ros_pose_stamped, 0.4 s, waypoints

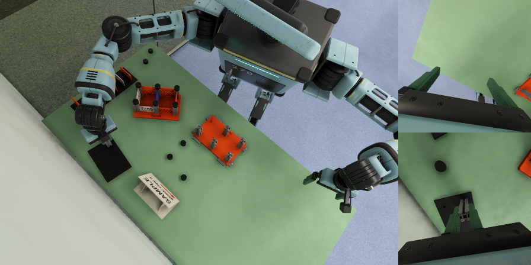R 592 -421 58, -1 0 -100, -88 47 0, 20. L 439 385 152, 0 0 -100, 0 -100 0, 110. Base. Camera 815 1 1028, -39 -10 -91, -42 90 8
right_pose: {position: {x: 0.5920, y: -0.4214, z: 0.0581}, orientation: {x: 0.513, y: -0.858, z: 0.001, w: 0.004}}
right_gripper: {position: 0.0196}
left_pose: {position: {x: 0.4388, y: 0.3851, z: 0.1519}, orientation: {x: 1.000, y: 0.000, z: 0.000, w: 0.001}}
left_gripper: {position: 0.1100}
base: {forward: 0.0000, left: 0.0000, turn_left: 0.000}

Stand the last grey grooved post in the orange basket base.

right_pose: {position: {x: 0.5919, y: -0.4214, z: 0.0682}, orientation: {x: 0.519, y: -0.855, z: -0.001, w: 0.005}}
right_gripper: {position: 0.0000}
left_pose: {position: {x: 0.4387, y: 0.3851, z: 0.1519}, orientation: {x: 1.000, y: 0.001, z: 0.000, w: 0.001}}
base: {forward: -0.0007, left: -0.0002, turn_left: 0.000}
